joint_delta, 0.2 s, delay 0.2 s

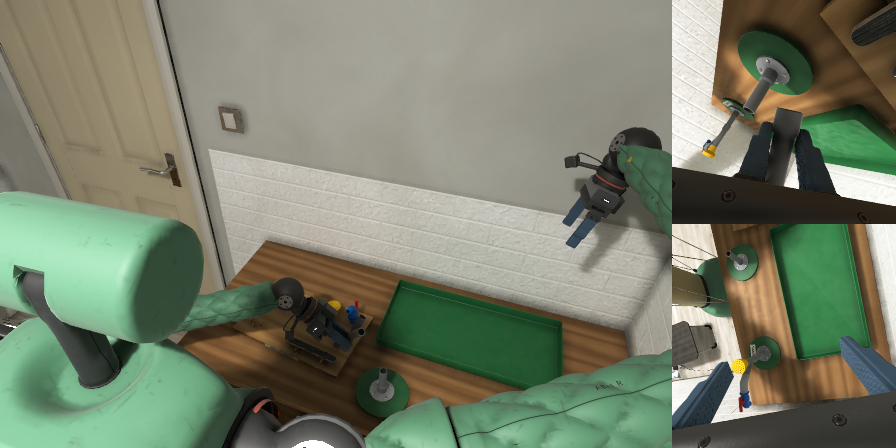R joints 113 65 -109 79 -61 98 -70, 784 -584 1247, -17 32 -93, 98 -6 -20, 110. L joints 38 32 -63 116 66 -55 -2, 601 -109 902, 4 -76 -64, 92 27 -27, 25. Torso joints 774. Camera -123 -344 1854, 76 27 -59, 32 -95 -2

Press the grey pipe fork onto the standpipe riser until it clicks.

R500500500501500500501500 L481455490470582595294475
